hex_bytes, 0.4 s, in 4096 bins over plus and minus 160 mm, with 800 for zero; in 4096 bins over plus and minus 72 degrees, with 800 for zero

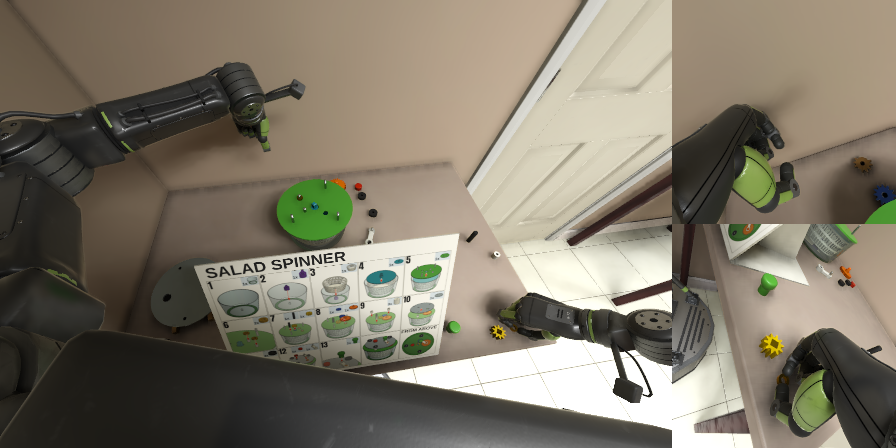R 410 614 121, -4 100 2, -82 -4 56, 3, tips 18 33 106, 18 59 107, 6 43 70, -10 40 63, -21 39 56. L -185 417 531, 0 100 1, 34 1 -94, 9, tips 17 -30 106, 18 -65 108, 6 -44 74, -10 -40 66, -22 -39 60. Base. Head 9 56. Camera 609, 0 83 56, 100 0 0

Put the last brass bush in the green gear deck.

7FC8097DD800800800FF580281C7EF8077D97F18018017DB8008067EE8008117E0800800800800800800E61800800800800800800800800800800800800800800800800800800800800
